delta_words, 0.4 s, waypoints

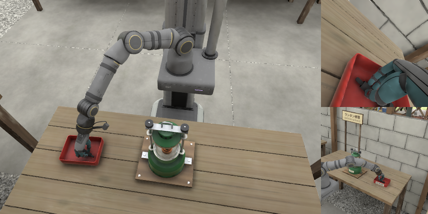R -335 845 393, 0 100 0, -48 0 -87, 8, tips 12 29 104, 18 50 105, 3 49 105. Base. Camera 868, -2 80 60, 100 2 0

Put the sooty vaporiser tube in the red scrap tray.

R right 1 down 6 tipaway 0 close 8t500501500i500499500m500499500
